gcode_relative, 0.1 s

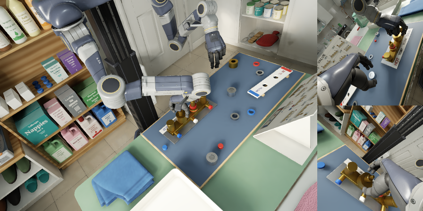R 414 -39 95, 0 1 -100, -99 -12 0, 53, tips 15 13 124, 24 81 126, 7 80 126, -10 40 66, -22 39 59. L 383 225 189, 0 0 -100, -82 57 -1, 38, tips 15 -20 124, 24 -73 125, 6 -74 125, -10 -41 66, -21 -39 59. Base. Camera 894 -388 780, -62 33 -71, 64 74 -22

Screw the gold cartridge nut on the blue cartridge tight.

T1 G91 G1 X-0.5 Y0.2 Z-4.7 A0.0 B0.0 C0.0 S52.9
